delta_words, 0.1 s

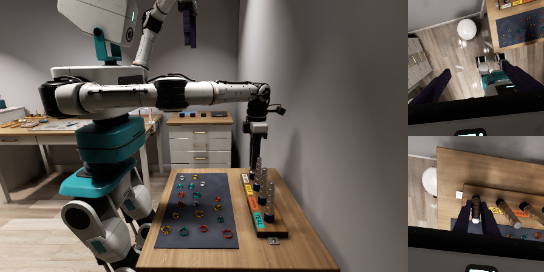R 177 341 695, 0 100 0, -3 0 -100, 23. L -55 -94 963, 0 100 0, -12 0 -99, 128. Base. Camera 420, -1 31 95, 100 2 0

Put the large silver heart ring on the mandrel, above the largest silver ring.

R down 1 tipaway 0 open 11 B500500500
